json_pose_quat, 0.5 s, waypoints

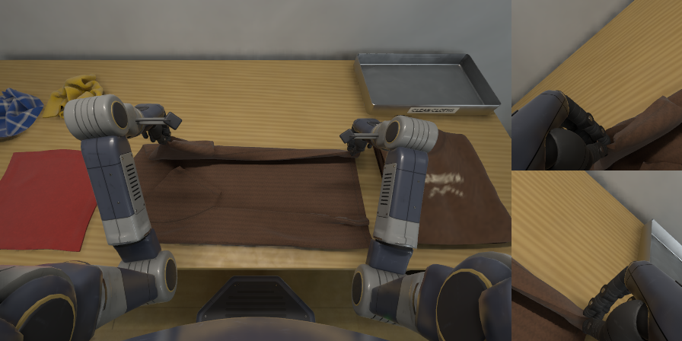R 505 -275 863, 0 0 -100, 100 0 0, 0, tips 15 37 125, 22 51 126, 8 50 125, -12 47 122, -28 48 109. L 479 230 941, 0 0 -100, -100 1 0, 0, tips 15 -44 124, 23 -53 126, 6 -44 124, -13 -47 122, -27 -49 109. Base. Head 0 60. Camera 100 0 1449, 50 0 -87, 0 -100 0
{"right": {"position": [0.505, -0.275, 0.863], "rotation": [0.000, -0.707, -0.707, 0.000], "gripper": 0.000, "thumb": [0.015, 0.037, 0.125], "index": [0.022, 0.051, 0.126], "middle": [0.008, 0.050, 0.125], "ring": [-0.012, 0.047, 0.122], "little": [-0.028, 0.048, 0.109]}, "left": {"position": [0.479, 0.230, 0.941], "rotation": [0.001, -0.705, 0.709, 0.000], "gripper": 0.000, "thumb": [0.015, -0.044, 0.124], "index": [0.023, -0.053, 0.126], "middle": [0.006, -0.044, 0.124], "ring": [-0.013, -0.047, 0.122], "little": [-0.027, -0.049, 0.109]}, "base": [0.000, 0.000, 0.000], "head": [0.000, 1.050]}

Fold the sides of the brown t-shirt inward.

{"right": {"position": [0.484, -0.275, 0.854], "thumb": [0.021, 0.078, 0.102], "index": [0.018, 0.028, 0.114], "middle": [0.005, 0.039, 0.119]}, "left": {"position": [0.420, 0.231, 0.910], "rotation": [0.000, -0.707, 0.707, 0.001], "thumb": [0.021, -0.081, 0.102], "index": [0.019, -0.030, 0.115], "middle": [0.005, -0.036, 0.119], "ring": [-0.013, -0.048, 0.122]}, "head": [-0.016, 1.049]}
